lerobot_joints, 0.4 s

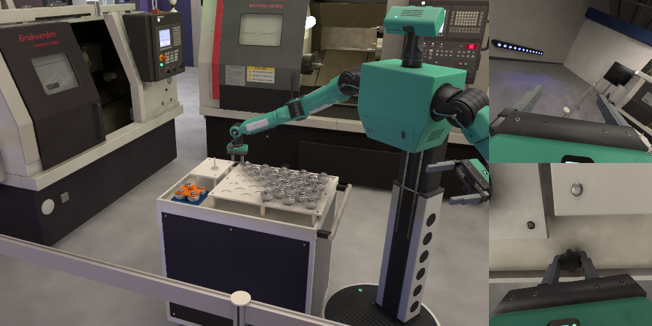R joints -4 60 6 37 -111 67 -96, 273 -876 31, 0 -1 -100, 70 -71 0, 39. L joints -17 40 43 127 -88 48 -11, 488 451 501, 90 -43 -7, -39 -87 31, 110. Torso joints 856. Base. Camera 1451 995 973, -50 -77 -39, -84 55 0
{"right_j1.pos": -3.8, "right_j2.pos": 59.6, "right_j3.pos": 6.4, "right_j4.pos": 36.9, "right_j5.pos": -111.2, "right_j6.pos": 67.1, "right_j7.pos": -96.2, "right_grip.pos": 35, "left_j1.pos": -17.0, "left_j2.pos": 39.9, "left_j3.pos": 42.7, "left_j4.pos": 127.4, "left_j5.pos": -87.8, "left_j6.pos": 48.3, "left_j7.pos": -11.0, "left_grip.pos": 100, "t1.pos": 855.8, "forward.pos": 0.0, "left.pos": 0.0, "turn_left.pos": 0.0}

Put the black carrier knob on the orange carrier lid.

{"right_j1.pos": -21.1, "right_j2.pos": 65.9, "right_j3.pos": 18.7, "right_j4.pos": 52.9, "right_j5.pos": -106.3, "right_j6.pos": 73.3, "right_j7.pos": -87.9, "right_grip.pos": 26, "left_j1.pos": -17.0, "left_j2.pos": 39.9, "left_j3.pos": 42.6, "left_j4.pos": 127.4, "left_j5.pos": -87.8, "left_j6.pos": 48.3, "left_j7.pos": -11.1, "left_grip.pos": 100, "t1.pos": 856.1, "forward.pos": 0.0, "left.pos": 0.0, "turn_left.pos": 0.0}
